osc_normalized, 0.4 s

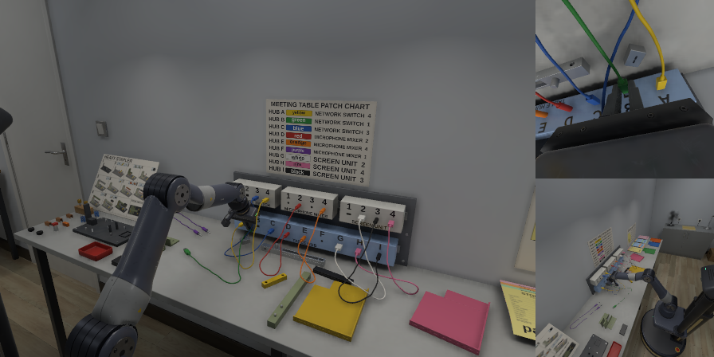R 740 15 72, 52 -1 -85, 1 100 -1, 15. Base. Camera -266 -575 640, 85 43 -29, 45 -89 -1

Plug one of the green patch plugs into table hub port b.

[0.058, -0.019, -0.012, 0.000, 0.000, 0.000, 0.99, 0.000, 0.000, 0.000]
